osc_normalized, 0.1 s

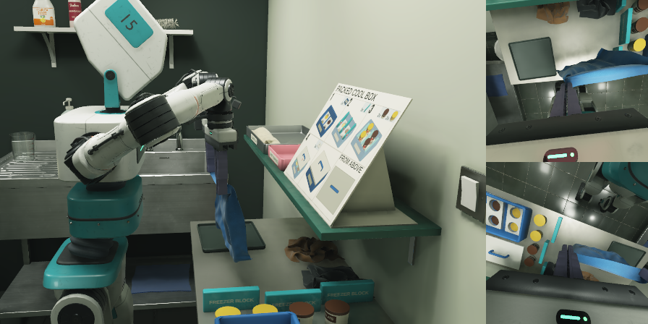R 372 -199 317, 3 0 -100, -25 97 -1, 2. L 352 26 317, 4 0 -100, 9 -100 1, 4. Base. Camera 304 -1348 673, 10 97 -24, 99 -10 1

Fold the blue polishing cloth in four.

[0.000, 0.000, 0.000, 0.000, 0.000, 0.000, 1.00, 0.000, 0.000, 0.000, 0.000, 0.000, 0.000, 0.90, 0.000, 0.000, 0.000]
